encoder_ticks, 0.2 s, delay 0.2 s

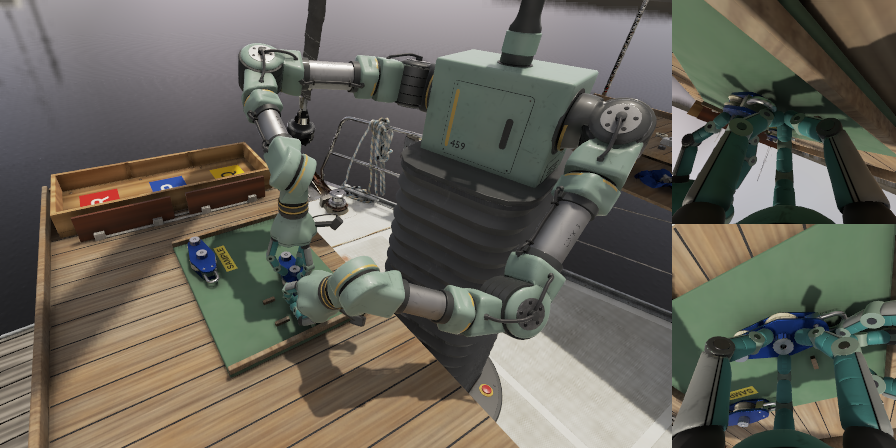R joints 99 38 -120 110 -113 76 -154, 462 -193 912, 0 0 -100, 92 40 0, 29, tips 0 -23 146, 20 12 146, -19 12 147. L joints 45 3 -44 77 -142 93 75, 514 -133 892, -5 -70 -71, 54 58 -61, 0, tips 0 8 147, 6 -4 146, -7 -3 146. Torso joints 415. Base. Camera 870 279 1465, -62 -54 -57, -68 73 5
3172,2475,682,3296,759,2910,298,29,0,-23,146,20,12,146,-19,12,147,2561,2077,1553,2925,429,3110,2897,0,0,8,147,6,-4,146,-7,-3,146,415,0,0,2048

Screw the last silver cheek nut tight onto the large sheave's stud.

3148,2485,719,3298,734,2946,582,20,0,-20,147,15,9,147,-16,9,147,2560,2077,1553,2925,429,3109,2897,0,0,4,145,4,0,144,-2,0,144,415,0,0,2048
